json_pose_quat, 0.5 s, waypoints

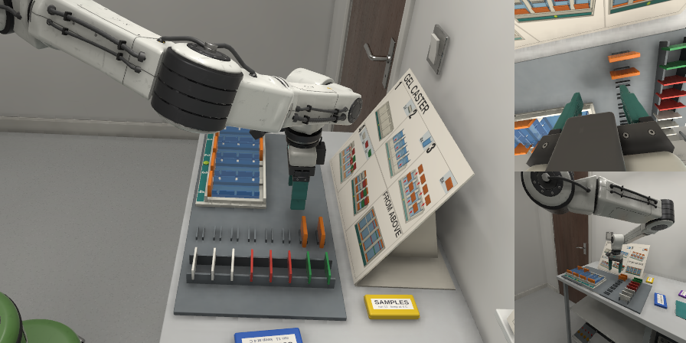R 797 31 88, 0 0 -100, 0 -100 0, 70. Base. Camera 686 -802 707, 3 82 -57, 100 0 5
{"arm": {"position": [0.797, 0.031, 0.088], "rotation": [0.001, -1.000, 0.002, -0.002], "gripper": 0.070}, "base": [0.000, 0.000, 0.000]}

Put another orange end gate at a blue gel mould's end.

{"arm": {"position": [0.813, -0.024, 0.068], "rotation": [0.000, -1.000, 0.003, -0.003]}}
